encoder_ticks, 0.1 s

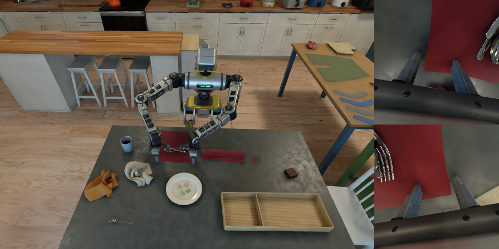R joints 77 48 -95 78 -95 75 -59, 505 -302 16, 0 0 -100, 100 1 0, 55. L joints 81 -7 -104 49 92 -75 -32, 506 -56 16, 0 0 -100, -100 -1 0, 55. Torso joints 358. Base. Camera 1450 -19 1210, -73 -6 -68, -7 100 -1
2929,2593,970,2937,962,2898,1373,55,2970,1966,866,2606,3089,1198,1680,55,358,0,0,2048

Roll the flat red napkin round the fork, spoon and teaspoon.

2928,2592,970,2937,961,2897,1373,55,2969,1966,866,2605,3089,1198,1680,55,358,0,0,2048
